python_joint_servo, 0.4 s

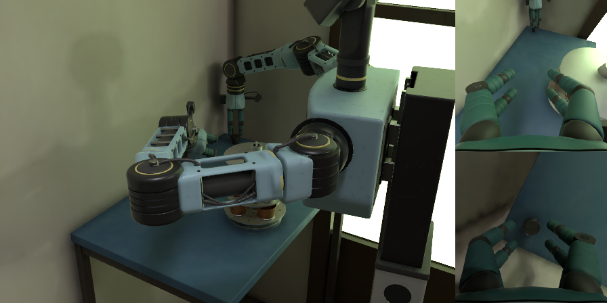R joints 93 59 -121 50 110 -70 -125, 512 -550 59, 0 0 -100, -37 93 0, 48, tips 19 -32 131, 19 32 131, -19 31 131, -19 -31 131. L joints 89 44 -95 119 -88 30 -97, 433 -58 220, 16 -80 -58, -98 -20 0, 49, tips 19 33 131, 19 -33 131, -19 -32 131, -19 33 131. Torso joints 693. Base. Camera -94 1063 825, 33 -83 -45, -93 -37 0
right.servo_j([1.624, 1.022, -2.109, 0.864, 1.926, -1.219, -2.180])
right.gripper.move(0.048)
right.move_thumb(0.019, -0.032, 0.131)
right.move_index(0.019, 0.032, 0.131)
right.move_middle(-0.019, 0.031, 0.131)
right.move_ring(-0.019, -0.031, 0.131)
left.servo_j([1.552, 0.763, -1.660, 2.068, -1.535, 0.531, -1.692])
left.gripper.move(0.049)
left.move_thumb(0.019, 0.033, 0.131)
left.move_index(0.019, -0.033, 0.131)
left.move_middle(-0.019, -0.032, 0.131)
left.move_ring(-0.019, 0.033, 0.131)
torso.move(0.693)
base.move(0.000, 0.000, 0.000)

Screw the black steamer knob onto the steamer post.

right.servo_j([1.524, 0.985, -2.083, 0.801, 1.956, -1.163, -2.208])
right.gripper.move(0.021)
right.move_thumb(0.019, -0.018, 0.128)
right.move_index(0.019, 0.014, 0.127)
right.move_middle(-0.019, 0.013, 0.127)
right.move_ring(-0.019, -0.014, 0.127)
left.move_index(0.019, -0.032, 0.131)
